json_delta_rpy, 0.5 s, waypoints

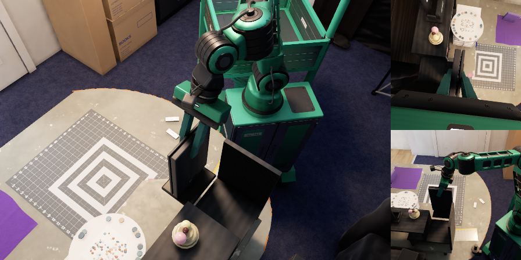R 686 -445 341, 23 -23 -95, -71 -70 0, 26. Camera 1113 -506 1044, -56 10 -82, 14 99 2

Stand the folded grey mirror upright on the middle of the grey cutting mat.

{"arm": {"position": {"x": -91.0, "y": -161.2, "z": -21.6}, "rotation": {"roll": -0.2, "pitch": 0.0, "yaw": -24.9}, "grip": 0.16}}
